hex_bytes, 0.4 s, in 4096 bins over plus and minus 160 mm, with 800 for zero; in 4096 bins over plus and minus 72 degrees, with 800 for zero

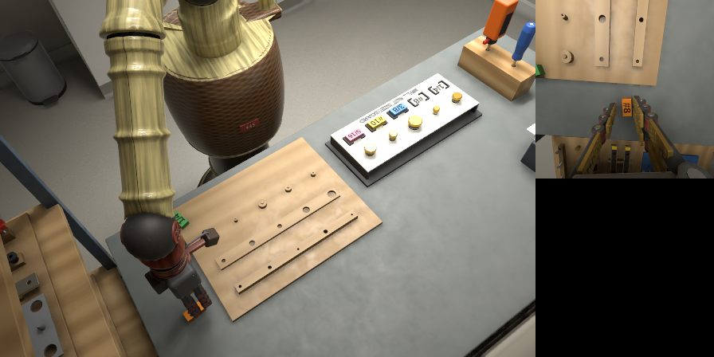R -230 830 308, -1 100 1, 63 1 -78, 33. Base. Camera 891, -8 81 58, 100 9 0

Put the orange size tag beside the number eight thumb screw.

75D81585F7FF7FA7F8BFC800800800
